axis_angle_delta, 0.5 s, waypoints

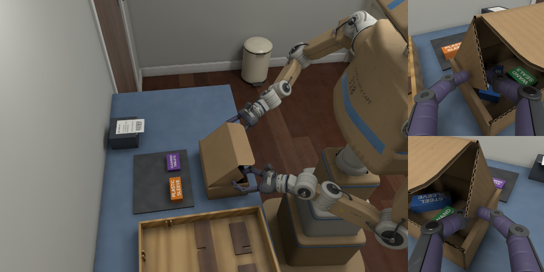R 507 -88 97, 79 53 -31, 55 -83 0, 0, tips 0 -8 147, 0 8 146. L 487 127 104, 89 -34 -30, -36 -93 0, 18, tips 0 17 146, 0 -17 146. Base. Camera 615 752 1041, -1 -66 -75, -100 3 0

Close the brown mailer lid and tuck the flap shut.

right position: 0.0 0.0 -0.1; rotation: -0.25 0.70 0.67 0.3; thumb: 0.0 1.3 -0.7; index: 0.0 -1.9 -0.9
left position: -2.8 0.1 -0.3; rotation: 0.01 0.73 -0.68 0.8; gripper: 4.3; thumb: 0.0 1.7 0.0; index: 0.0 -1.7 0.0
